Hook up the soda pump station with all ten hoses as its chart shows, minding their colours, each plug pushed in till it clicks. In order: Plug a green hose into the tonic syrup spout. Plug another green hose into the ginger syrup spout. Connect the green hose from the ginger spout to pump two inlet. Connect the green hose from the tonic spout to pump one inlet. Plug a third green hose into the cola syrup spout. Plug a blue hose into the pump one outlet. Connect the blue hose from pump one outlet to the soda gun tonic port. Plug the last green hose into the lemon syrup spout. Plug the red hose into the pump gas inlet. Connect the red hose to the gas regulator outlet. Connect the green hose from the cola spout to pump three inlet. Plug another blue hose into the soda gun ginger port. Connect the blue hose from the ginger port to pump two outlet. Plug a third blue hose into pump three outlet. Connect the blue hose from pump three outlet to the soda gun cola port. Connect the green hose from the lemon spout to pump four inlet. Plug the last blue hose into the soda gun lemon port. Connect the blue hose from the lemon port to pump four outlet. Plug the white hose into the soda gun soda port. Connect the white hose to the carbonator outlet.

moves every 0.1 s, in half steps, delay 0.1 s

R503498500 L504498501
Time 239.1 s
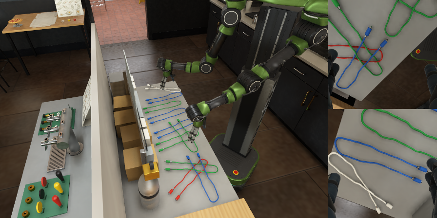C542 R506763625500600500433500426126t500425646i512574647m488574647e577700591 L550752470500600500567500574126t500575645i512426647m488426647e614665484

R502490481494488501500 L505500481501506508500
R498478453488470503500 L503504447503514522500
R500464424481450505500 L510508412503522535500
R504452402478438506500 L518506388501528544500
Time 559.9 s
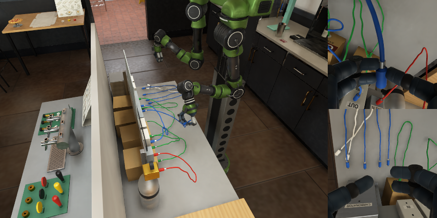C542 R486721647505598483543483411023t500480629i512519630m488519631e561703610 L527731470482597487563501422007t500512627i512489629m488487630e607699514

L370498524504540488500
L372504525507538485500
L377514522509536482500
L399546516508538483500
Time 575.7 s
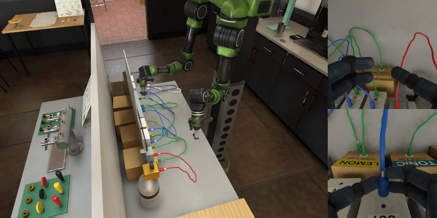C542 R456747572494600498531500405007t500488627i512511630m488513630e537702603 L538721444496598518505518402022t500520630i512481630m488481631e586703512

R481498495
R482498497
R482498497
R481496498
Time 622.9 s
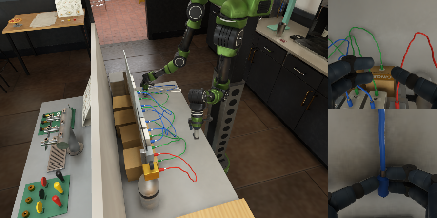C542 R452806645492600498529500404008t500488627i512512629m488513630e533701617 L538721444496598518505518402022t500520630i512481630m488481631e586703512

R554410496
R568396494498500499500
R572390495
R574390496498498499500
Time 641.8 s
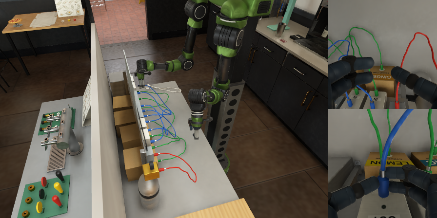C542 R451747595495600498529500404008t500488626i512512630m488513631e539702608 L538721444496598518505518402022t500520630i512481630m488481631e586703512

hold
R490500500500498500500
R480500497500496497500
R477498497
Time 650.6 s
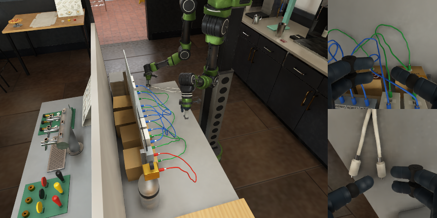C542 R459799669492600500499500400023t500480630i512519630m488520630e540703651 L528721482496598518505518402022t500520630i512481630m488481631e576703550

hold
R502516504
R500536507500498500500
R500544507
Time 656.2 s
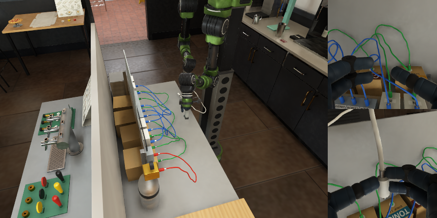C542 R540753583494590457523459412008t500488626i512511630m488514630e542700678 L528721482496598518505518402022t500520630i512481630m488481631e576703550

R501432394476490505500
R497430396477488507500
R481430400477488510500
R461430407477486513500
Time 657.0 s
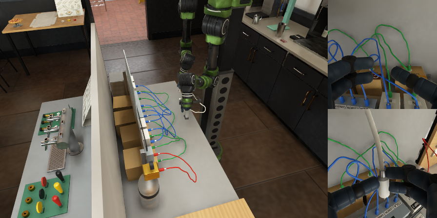C542 R524730551490579439543449426008t500488626i512511630m488514630e544703654 L528721482496598518505518402022t500520630i512481630m488481631e576703550

R377478506517496523500
R375492515524500518500
R377512516527506508500
R379530510528508499500
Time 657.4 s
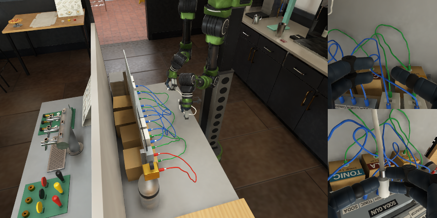C542 R502728552482584450549463421008t500488626i512511630m488514630e542703645 L528721482496598518505518402022t500520630i512481630m488481631e576703550

R385550505529512492500
R390566501528514486500
R396576498529516482500
R398578498530518478500
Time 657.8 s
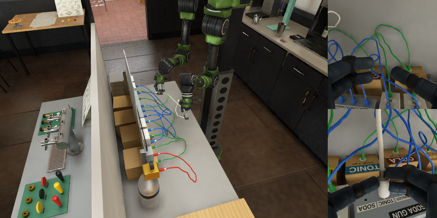C542 R481739552486593467541475412008t500488626i512511630m488514630e534701631 L528721482496598518505518402022t500520630i512481630m488481631e576703550

R408566495527518478500
R424546494523516483500
R440526492516510489500
R455514493509506495500
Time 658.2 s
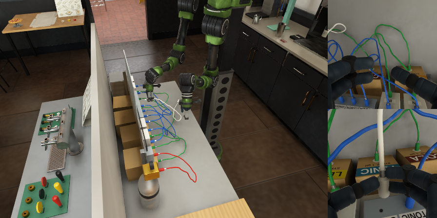C542 R466749551495598482530485406008t500488626i512511630m488514630e522694616 L528721482496598518505518402022t500520630i512481630m488481631e576703550

R471506495
R486502499501502498500
hold
hold
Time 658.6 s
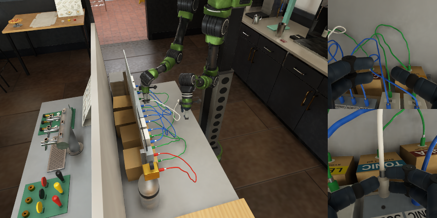C542 R462750550496599484528486405008t500488626i512511630m488514630e518692613 L528721482496598518505518402022t500520630i512481630m488481631e576703550

hold
hold
R496498502499500502500
R488500503
R482500501
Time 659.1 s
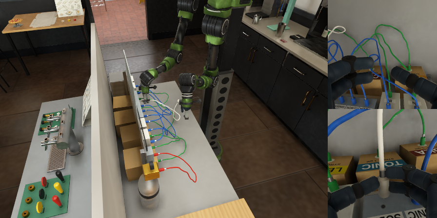C542 R461750550495599484528486405008t500488626i512511630m488514630e518692613 L528721482496598518505518402022t500520630i512481630m488481631e576703550

R482500501499500502500
R484500501
R489500501
R488498499
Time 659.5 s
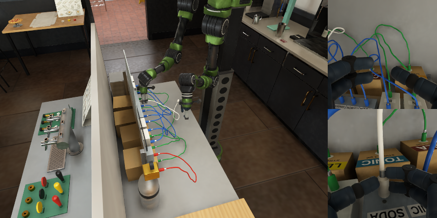C542 R458751549495599484528486405008t500488626i512511630m488514630e516691612 L528721482496598518505518402022t500520630i512481630m488481631e576703550

R486496499
R488496499
R494498501
hold
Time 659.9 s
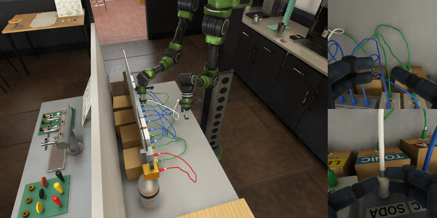C542 R457751549495599484528486405008t500488626i512511630m488514630e515690611 L528721482496598518505518402022t500520630i512481630m488481631e576703550

hold
hold
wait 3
R508498503
R516498505
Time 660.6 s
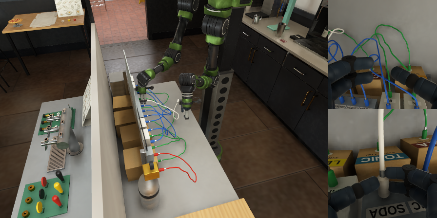C542 R457750549495598484528486405008t500488626i512511630m488514630e515690611 L528721482496598518505518402022t500520630i512481630m488481631e576703550

R527498508
R530498510
R524498508
hold
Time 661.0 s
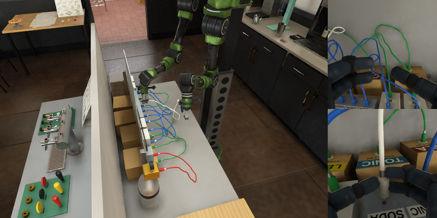C542 R461750550495598484528486405008t500488626i512511630m488514630e518692614 L528721482496598518505518402022t500520630i512481630m488481631e576703550

hold
hold
hold
R491498498502498494500
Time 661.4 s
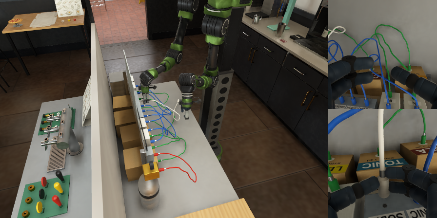C542 R461751550495599484528486405008t500488626i512511630m488514630e518692614 L528721482496598518505518402022t500520630i512481630m488481631e576703550

R484496498504496488500
R481494498
R484496501502498494500
R486498499
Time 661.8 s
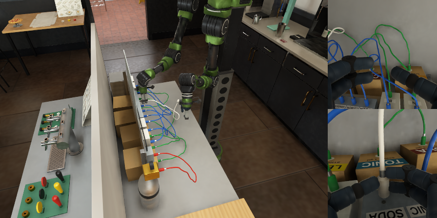C542 R459750549500599486529486405008t500488626i512511630m488514630e514689610 L528721482496598518505518402022t500520630i512481630m488481631e576703550

R484498498
hold
R494498501
hold
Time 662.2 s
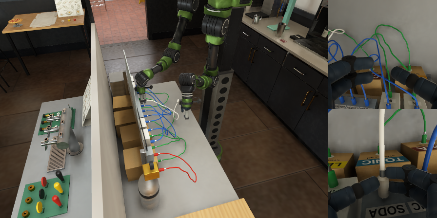C542 R457750549501599486529486405008t500488626i512511630m488514630e513688609 L528721482496598518505518402022t500520630i512481630m488481631e576703550

hold
hold
hold
hold
hold
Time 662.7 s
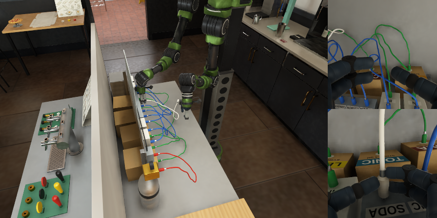C542 R457750549501599486529486405008t500488626i512511630m488514630e513688609 L528721482496598518505518402022t500520630i512481630m488481631e576703550

R496498499498502506500
R493498500496502512500
R488498499496502512500
R481496498
R474496495
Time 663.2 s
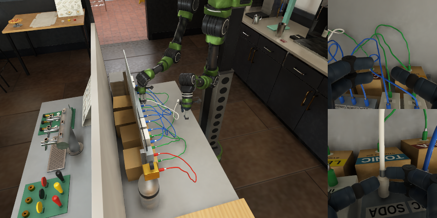C542 R456750549495599484529486405008t500488626i512511630m488514630e514689610 L529721482496598518505518402022t500520630i512481630m488481631e576703550

R469494494
R469494494
hold
hold
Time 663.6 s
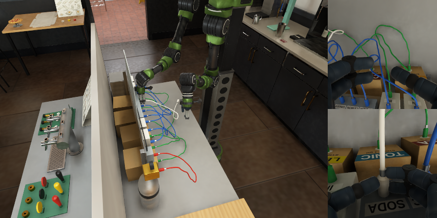C542 R455750548495599485529487405008t500488626i512512630m488514630e513688609 L529721482496598518505518402022t500520630i512481630m488481631e576703550

hold
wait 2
R488498499
R497498500t500514491
Rt500509495i500491495m500490495
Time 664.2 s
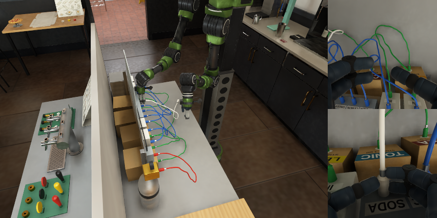C542 R455750548495599484529487405008t500488626i512511630m488514630e513689610 L529721482496598518505518402022t500520630i512481630m488481631e576703550

R497498500t500500501i500500499m500499499
Rt500492503i500507500m500505500
Rt500491504i500508501m500505500
Rt500492503i500508501m500505500
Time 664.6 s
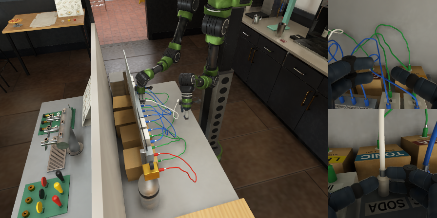C542 R454750548495599484529486405015t500484628i512515630m488516630e513689610 L528721482496598518505518402022t500520630i512481630m488481631e576703550

R500500503t500497501i500504501m500502500
Ri500501500
Rt500501500i500499500
hold
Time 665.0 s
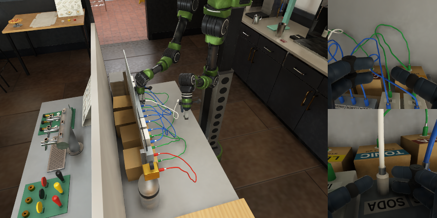C542 R454750548495599484529486405024t500479630i512520631m488519630e513689610 L528721482496598518505518402022t500520630i512481630m488481631e576703550

hold
hold
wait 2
R503496502
R502480504
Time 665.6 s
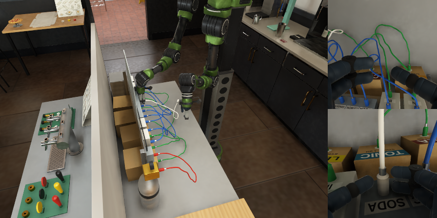C542 R454750548495599484529486405023t500480630i512519630m488519630e514689610 L528721482496598518505518402022t500520630i512481630m488481631e576703550

R504464508
R529450518494496505500
R560444526487492513500
R591442532476498522500
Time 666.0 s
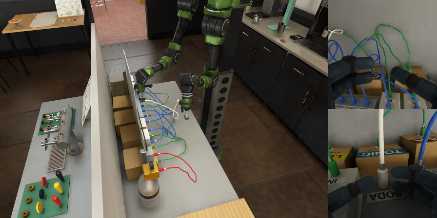C542 R456744549493598482530485406023t500480630i512519630m488519630e518693615 L528721482496598518505518402022t500520630i512481630m488481631e576703550

R606442536464510528500
R607458547456528524500
R600480557453546515500
R586510566459558501500
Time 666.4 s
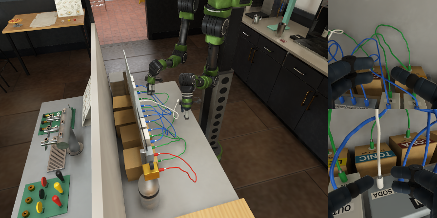C542 R474735556476590463526469409023t500480630i512519630m488519630e535702636 L529721482496598518505518402022t500520630i512481630m488481631e576703550

R572534573464564488500
R563548576471568478500
R558552575475568473500
R556550571482568471500
